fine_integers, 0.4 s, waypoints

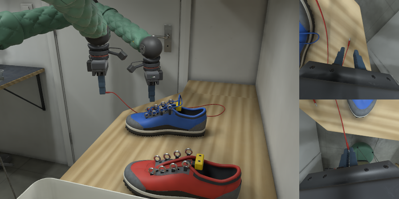R 548 254 131, 0 0 -100, 22 -98 0, 4. L 710 390 58, 0 1 -100, -28 96 1, 28. Base. Camera 862 -610 467, -15 91 -38, 99 15 -1
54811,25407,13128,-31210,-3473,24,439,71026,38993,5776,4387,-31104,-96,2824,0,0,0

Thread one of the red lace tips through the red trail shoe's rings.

54790,25433,13133,-31199,-3472,-9,24,70965,38647,5208,4505,-31080,34,2824,6,2,-3
